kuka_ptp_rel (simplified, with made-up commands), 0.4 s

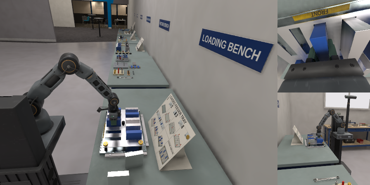R joints 77 40 105 -1 35 14, 162 -439 78, -1 0 -100, 100 -1 -1, 25. Torso joints 589. Base. Camera -696 -489 779, 87 -12 -47, -11 -99 4

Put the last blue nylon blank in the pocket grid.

PTP_REL {A1 0.02, A2 0.14, A3 0.10, A4 0.03, A5 -0.28, A6 -0.05}
GRIP(38.3)
